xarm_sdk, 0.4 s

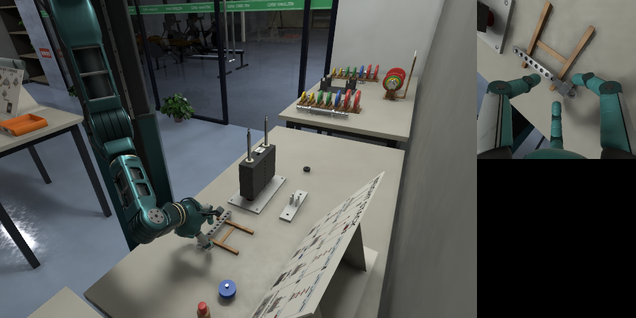R 275 211 48, -30 31 -90, 62 -65 -44, 60, tips 0 -38 152, 33 19 153, -33 19 153. Base. Camera 854 194 636, -84 20 -51, 25 97 -4
arm.set_servo_cartesian([275.4, 210.7, 47.9, -154.1, 0.2, 43.6])
arm.set_gripper_position(343)
arm.move_thumb(0.0, -38.5, 152.5)
arm.move_index(32.9, 19.0, 152.6)
arm.move_middle(-32.9, 19.0, 152.7)
base.move(0.0, 0.0, 0.0)

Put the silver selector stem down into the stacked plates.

arm.set_servo_cartesian([275.6, 209.9, 26.8, -154.3, 0.1, 43.5])
arm.set_gripper_position(344)
arm.move_index(33.7, 19.7, 152.4)
arm.move_middle(-33.1, 18.9, 152.7)
